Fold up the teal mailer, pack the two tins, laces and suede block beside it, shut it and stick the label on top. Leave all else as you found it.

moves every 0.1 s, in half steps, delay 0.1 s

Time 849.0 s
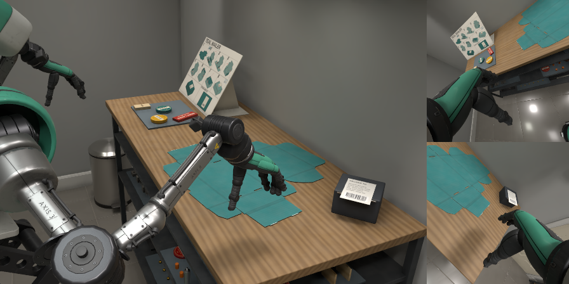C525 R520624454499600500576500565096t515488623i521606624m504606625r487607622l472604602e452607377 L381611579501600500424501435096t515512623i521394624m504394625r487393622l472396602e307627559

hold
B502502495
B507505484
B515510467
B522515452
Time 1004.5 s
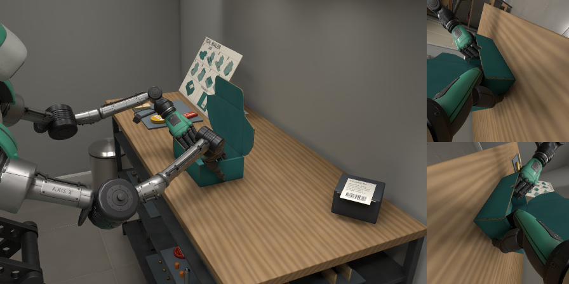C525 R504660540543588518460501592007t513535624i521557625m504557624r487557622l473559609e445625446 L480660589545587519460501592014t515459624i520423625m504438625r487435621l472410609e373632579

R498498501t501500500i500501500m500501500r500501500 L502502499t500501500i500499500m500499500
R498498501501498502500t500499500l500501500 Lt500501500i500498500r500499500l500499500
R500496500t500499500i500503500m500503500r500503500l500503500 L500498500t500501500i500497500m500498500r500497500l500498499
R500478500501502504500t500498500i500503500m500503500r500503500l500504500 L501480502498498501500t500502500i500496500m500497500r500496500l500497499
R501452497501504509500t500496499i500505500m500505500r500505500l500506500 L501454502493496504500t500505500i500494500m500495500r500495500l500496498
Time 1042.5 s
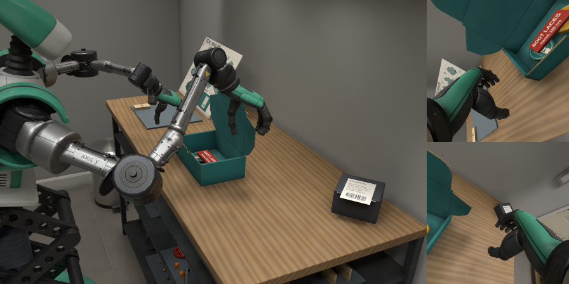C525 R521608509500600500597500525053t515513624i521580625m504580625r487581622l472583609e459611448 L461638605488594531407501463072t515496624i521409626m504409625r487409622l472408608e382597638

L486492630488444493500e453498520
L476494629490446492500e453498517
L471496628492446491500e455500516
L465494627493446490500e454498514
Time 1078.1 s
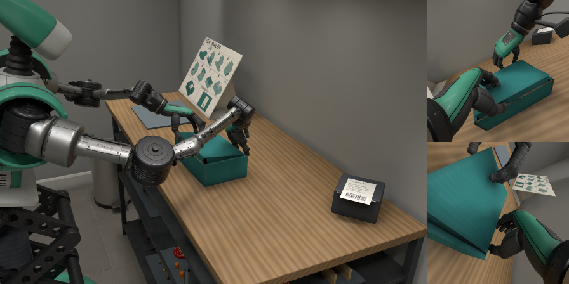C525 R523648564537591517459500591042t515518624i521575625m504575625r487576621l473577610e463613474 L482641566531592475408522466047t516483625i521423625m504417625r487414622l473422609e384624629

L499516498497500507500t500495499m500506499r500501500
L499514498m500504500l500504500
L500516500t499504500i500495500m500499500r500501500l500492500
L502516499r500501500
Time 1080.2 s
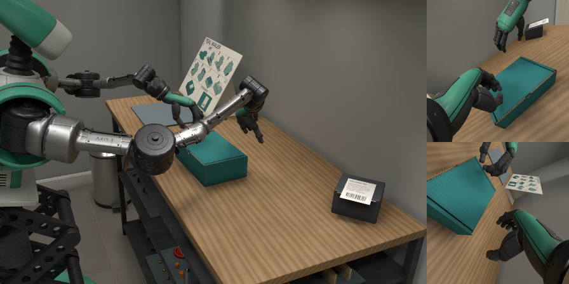C525 R531629552538591517459500591072t515503625i521591625m504591625r487591622l473592608e465605473 L480633575521596483403519487016t516464622i521436624m504431624r487417621l473429609e383616633

R505480482 L494456574534544504500m500504500r500512500
L518462577524540510500r500512500
L532474558512528514500
L523488528
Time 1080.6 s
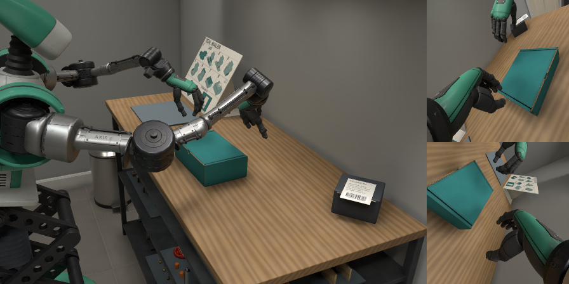C525 R532624549537591517459500591073t515503624i521591625m504591625r487591622l472593608e465602470 L482625592512599498403512521021t515471625i521436626m504434625r487433621l473432609e381607637

R500500500
L497498499500500500500
hold
L500500500
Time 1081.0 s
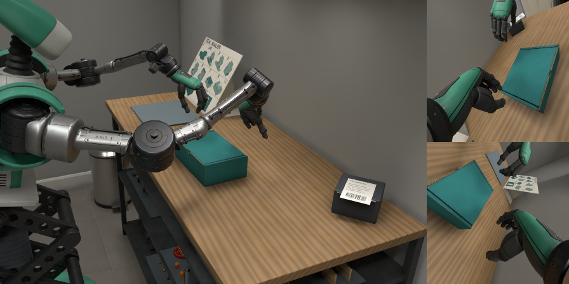C525 R532624549537591517459500591073t515503624i521591625m504591625r487591622l472593608e465602470 L482624593511599498403511522021t515472625i521436626m504435625r487434621l473432609e382606636

hold
L500500500
R499498498 L504496507501502502500
R497498499 L512494514501508504500
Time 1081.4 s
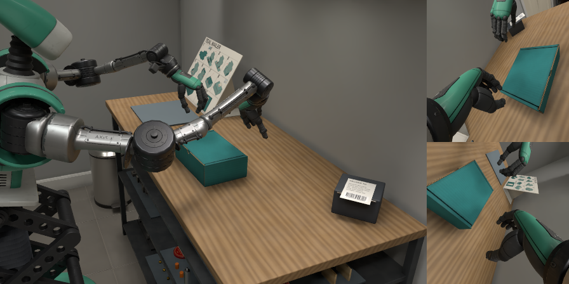C525 R533624549537591517459500591073t515503624i521591625m504591625r487591622l472593608e465602470 L483625593511599498403511522021t515472625i521436626m504435625r487434621l473432609e382606636

R497498499 L531486535502516511500
L549480554505524518500
L540480545503520515500
L518490519
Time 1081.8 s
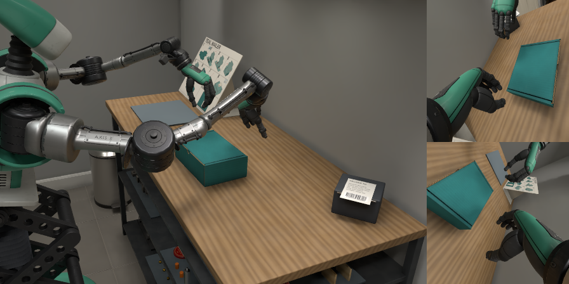C525 R532624549537591517459500591073t515503624i521591625m504591625r487591622l472593608e465602470 L490621602500600500406500535021t515472625i521436626m504435625r487434621l473432609e391601631

hold
hold
hold
hold
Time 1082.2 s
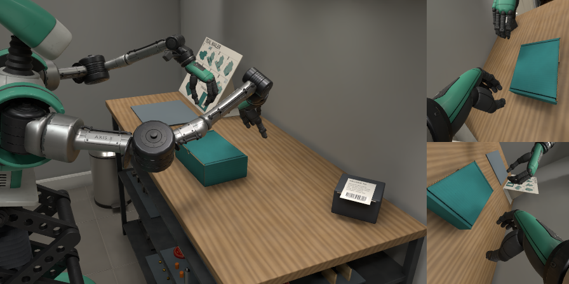C525 R532624549537591517459500591073t515503624i521591625m504591625r487591622l472593608e465602470 L490621602500600500407500536021t515472625i521436626m504435625r487434621l473432609e391601631

B501498500
B503491501
B507479502
B512466504
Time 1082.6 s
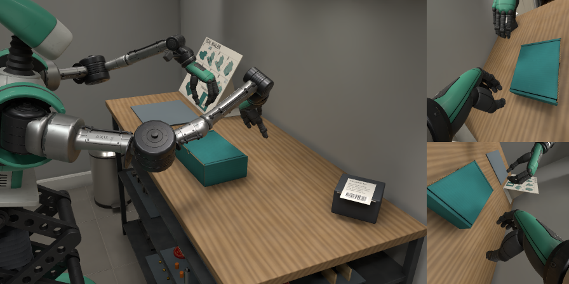C525 R533624548538591517459500591073t515503624i521591625m504591625r487591622l472593608e466602469 L491621601500600499406501535021t515472625i521436626m504435625r487434621l473432609e392601630

R506504491 B516454505
B518446506
B520440506
B521438506
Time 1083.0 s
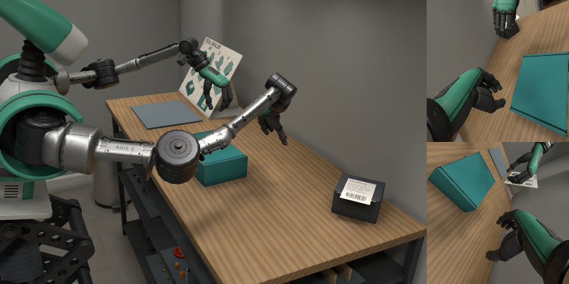C525 R547624535537591517458500591073t515503624i521591625m504591625r487591622l472593608e479602457 L505621588500600500406500534021t515472625i521436626m504435625r487434621l473432609e403601617

B521438506
B520442506
B518447506
B515456505
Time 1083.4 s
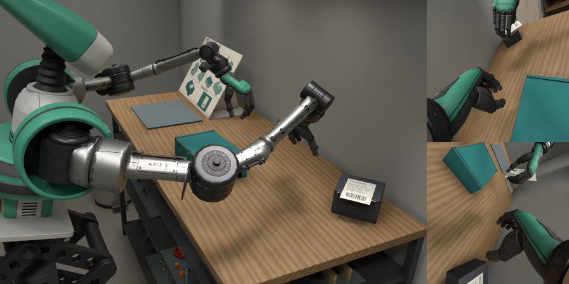C525 R566624518537591518456500590073t515503624i521591625m504591625r487591622l472593608e499602440 L522621571500600500405500532021t515472625i521436626m504435625r487434621l473432609e420601599

B512467503
B507479502
hold
hold
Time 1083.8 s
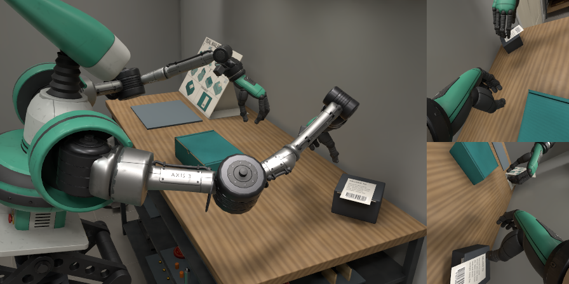C525 R575625511536591519455500589073t515503624i521591625m504591625r487591622l472593608e511602430 L531621562500600500405500531021t515472625i521436626m504435625r487434621l473432609e430601587

hold
hold
hold
hold
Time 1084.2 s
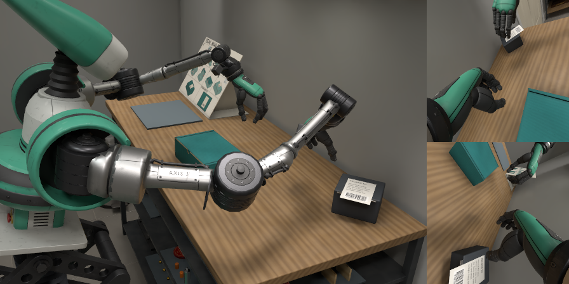C525 R574624512537591518455500589073t515503624i521591625m504591625r487591622l472593608e510602430 L530621563500600500405500531021t515472625i521436626m504435625r487434621l473432609e429601588

hold
hold
hold
hold
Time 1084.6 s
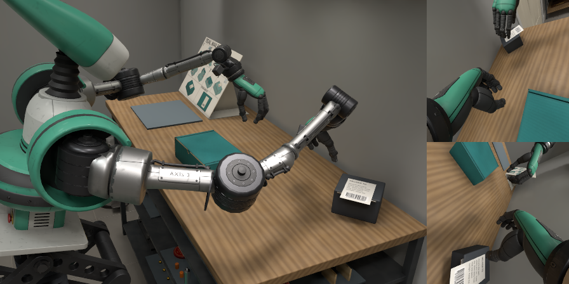C525 R574624511537591518455500589073t515503624i521591625m504591625r487591622l472593608e511602430 L530621563500600500405500532021t515472625i521436626m504435625r487434621l473432609e430601588

hold
Ri500501500m500499500
Rt500496500i498505500m500486497r500492499l500498501
Rt500491500i496510500m501465481r500471490l502481502
Rt500487499i495512499m502459462r502454468l506453489
Rt500489498i496509498m502470459r503459454l507448463
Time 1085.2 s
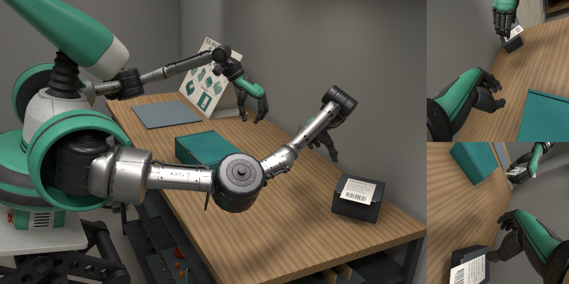C525 R574624511537591518455500589072t515499625i519597626m504574620r487580620l473588610e511602430 L530621563500600500405500532021t515472625i521436626m504435625r487434621l473432609e430601588

Rm501487473r502479457l504469452
Rr501495475l500493465
Rt500499500m500498493r500500491l499502485
Rm500500494l500501496
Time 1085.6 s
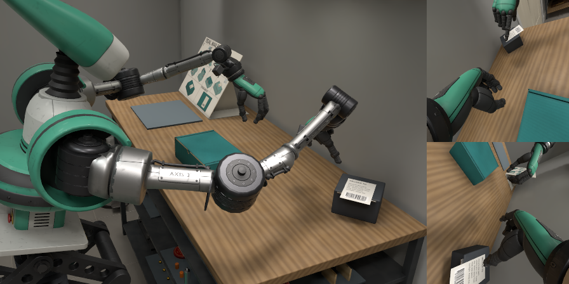C525 R574624511537591518455500589072t515488623i515605624m506544580r490540569l478538565e511602430 L530621563500600500405500532021t515472625i521436626m504435625r487434621l473432609e430601588

Rr500500499
R501500497t500507502i500494502l501500498
R503502472516510506500t500512502i500487502l501500499
R509506438538522513500i500483501
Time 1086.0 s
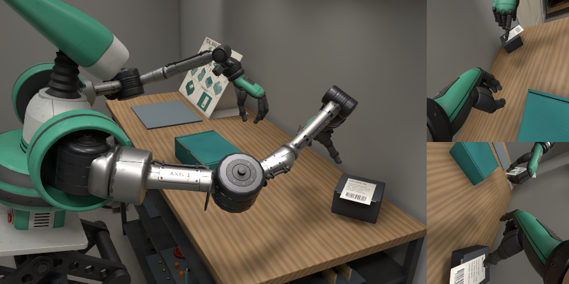C525 R574624511537591518455500589071t515489623i515605624m506544574r490540567l478539560e511602430 L530621563500600500405500532021t515472625i521436626m504435625r487434621l473432609e430601588

R511512413553530517500t500511500
R512512407557532520500t500509499i500490499
R510512411558534521500t500509499i500494500
R510510414558534521500t500511500i500494501
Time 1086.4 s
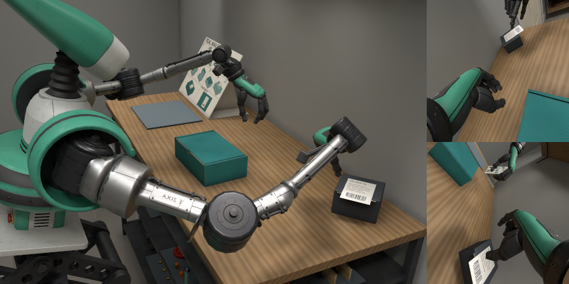C525 R576626497532586540474467591047t515504625i515587625m506544574r490540566l479539560e505614410 L530621563500600500405500532021t515472625i521436626m504435625r487434621l473432609e430601588

R510512414557534520500t500504500i500494500e435552418
R508514412557532520500t501519498i502478497m500500498r500500498l500500498e433550432
R509516417557532520500t500501500i500498500m500499500r500500499l500500499e434554453
R512522425553530517500t499500500r500500501l500500501
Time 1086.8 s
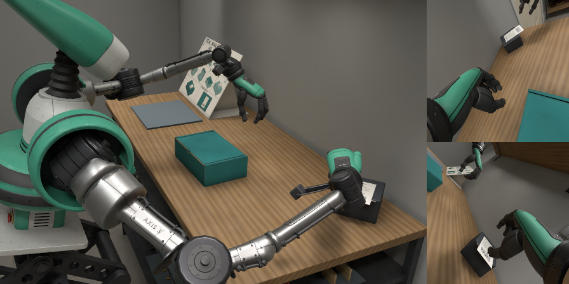C525 R578628478534567566505428569024t516519624i516570624m506544573r490540565l479539559e489628391 L530621563500600500405500532021t515472625i521436626m504435625r487434621l473432609e430601588

R518536452542526515500t499494501r500500501l500500501
R522552483529518512500i499504500m500500501
R517542503517510508500
R508522504
